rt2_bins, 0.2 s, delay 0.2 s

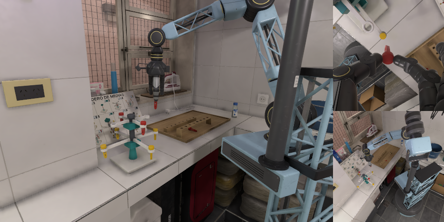R 468 435 311, 4 1 -100, 95 -32 4, 18, tips 0 -23 175, 30 94 176, 0 18 177, -30 94 176. Base. Camera -460 728 503, 90 -34 -27, -35 -94 1

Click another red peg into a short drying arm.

0 122 139 123 128 127 141 249 128 128 128 128 128 128 128 128 128 128 128 128 128 128 128
